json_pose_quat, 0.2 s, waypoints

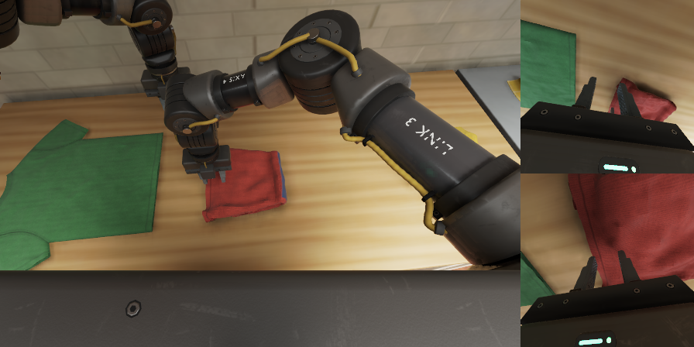R 443 128 41, 0 0 -100, 11 -99 0, 39. L 601 225 132, -11 -1 -99, 11 -99 0, 39. Base. Head 0 60. Camera 117 0 639, 50 0 -87, 0 -100 0
{"right": {"position": [0.443, 0.128, 0.041], "rotation": [0.001, -0.999, -0.054, -0.001], "gripper": 0.039}, "left": {"position": [0.601, 0.225, 0.132], "rotation": [0.002, 0.997, 0.053, -0.054], "gripper": 0.039}, "base": [0.000, 0.000, 0.000], "head": [0.000, 1.052]}

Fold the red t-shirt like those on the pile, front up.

{"right": {"position": [0.443, 0.128, 0.034], "rotation": [0.000, -0.999, -0.053, -0.001]}, "head": [-0.003, 1.051]}
